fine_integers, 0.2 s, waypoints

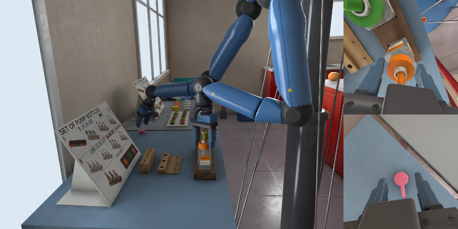R 647 -378 66, 38 -27 -88, -58 -82 0, 52. L 287 106 129, 0 0 -100, -81 59 0, 59. Base. Camera 292 1052 499, 12 -96 -26, -99 -11 -5
64664,-37777,6554,27774,-8845,6932,5206,28702,10604,12928,14174,-27979,11,5922,0,0,0

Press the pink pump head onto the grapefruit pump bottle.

64930,-37892,5101,27747,-8903,6918,5206,29165,11398,14507,15701,-27385,203,5922,-10,-1,0
